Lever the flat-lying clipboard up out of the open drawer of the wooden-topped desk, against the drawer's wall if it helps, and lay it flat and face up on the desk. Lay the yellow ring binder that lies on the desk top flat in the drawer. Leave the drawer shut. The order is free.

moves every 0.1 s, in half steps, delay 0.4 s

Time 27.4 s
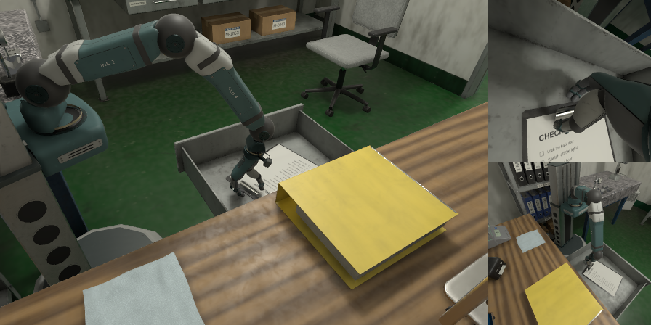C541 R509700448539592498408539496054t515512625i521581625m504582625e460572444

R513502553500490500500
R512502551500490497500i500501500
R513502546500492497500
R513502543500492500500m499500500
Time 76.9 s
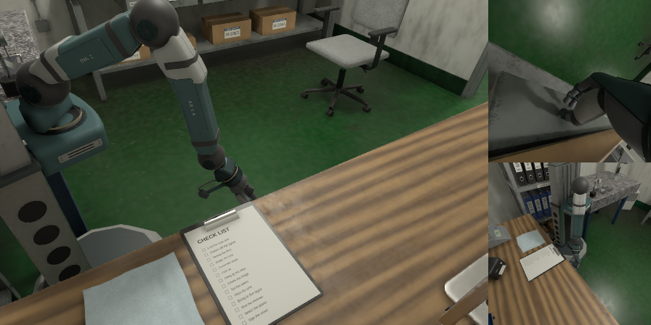C541 R516688407564545438520568571014t516536622i521566625m504566625e455558423

R452470553500488513500t500478492i500501500m500502500
R447464552500486513500t496490495
R450474549500488513500t498519505
R466482537500490510500t498523506
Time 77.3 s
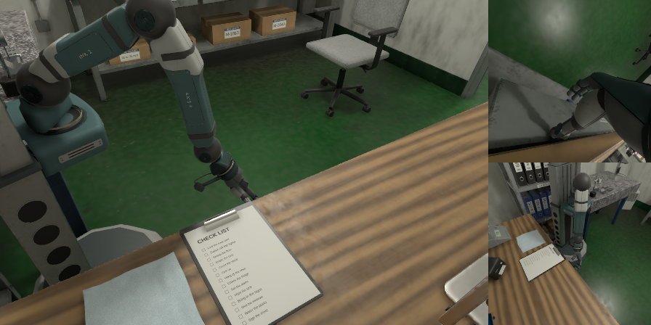C541 R511685412564549441515568572080t517493624i521588626m504588626e452553426

R477488523499494506500t500520505
Rt501514502
R498498504500500503500t500508501
R500500500
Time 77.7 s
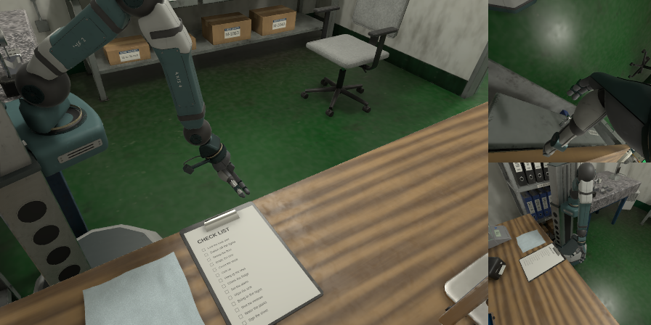C541 R500679423564555446502569573094t516480619i521589626m504589626e446544432

R500500500500500500500t500502500
R500500500
hold
hold
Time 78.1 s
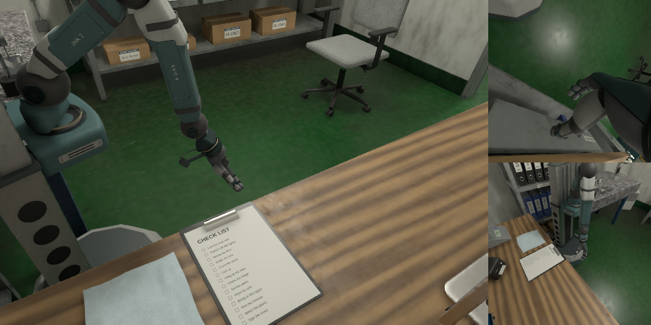C541 R497678427564556448498569572072t515502624i521589626m504589626e444541434

hold
hold
hold
hold
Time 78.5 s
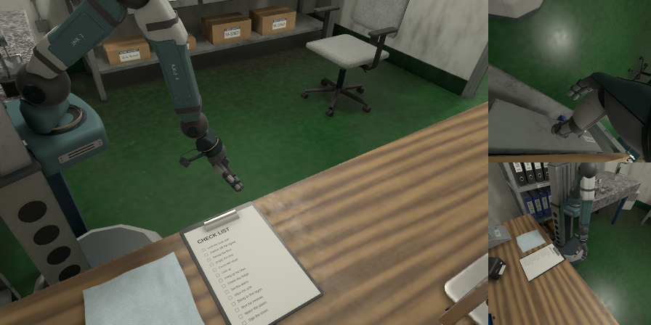C541 R497678427564557448498569572069t515505624i521589626m504589626e444541434

hold
hold
hold
hold
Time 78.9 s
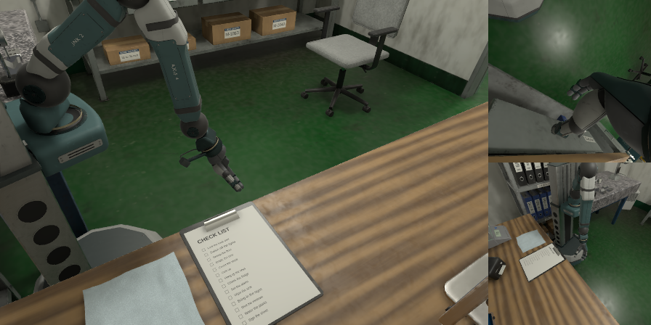C541 R497678427564556448498569572069t515505624i521589626m504589626e444541434

done
